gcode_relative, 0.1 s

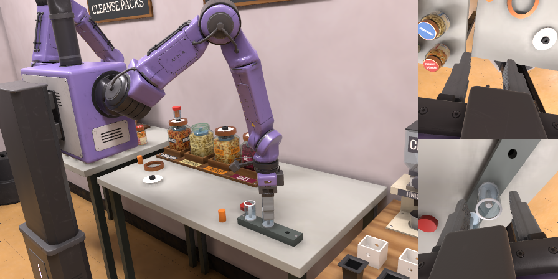R 324 -468 63, 0 0 -100, -76 -65 0, 56. L 380 330 262, 0 0 -100, 0 -100 0, 46. Base. Camera -442 -1056 593, 66 69 -30, 70 -71 -9

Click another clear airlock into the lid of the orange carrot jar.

T1 G91 G1 X-0.2 Y0.4 Z-4.3
